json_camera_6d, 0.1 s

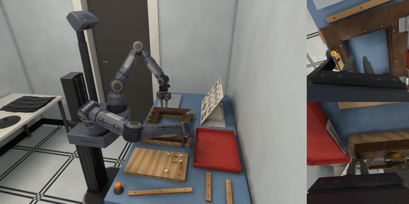R 225 226 1353, 21 31 93, -97 -6 24, 12. L 86 34 1608, 5 89 45, 82 22 -53, 31. Base. Camera 907, -5 -89 -45
{"right": {"position": [0.225, 0.226, 1.353], "rotation": [-0.128, 0.948, -0.292, -0.970, -0.058, 0.238], "gripper": 0.012}, "left": {"position": [0.086, 0.034, 1.608], "rotation": [0.567, -0.393, 0.724, 0.822, 0.217, -0.526], "gripper": 0.031}, "base": [0.000, 0.000, 0.000]}

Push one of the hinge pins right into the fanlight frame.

{"right": {"position": [0.228, 0.221, 1.362], "rotation": [-0.128, 0.948, -0.292, -0.970, -0.058, 0.237], "gripper": 0.000}, "left": {"position": [0.086, 0.034, 1.608], "rotation": [0.567, -0.393, 0.724, 0.822, 0.217, -0.526], "gripper": 0.031}, "base": [0.000, 0.000, 0.000]}
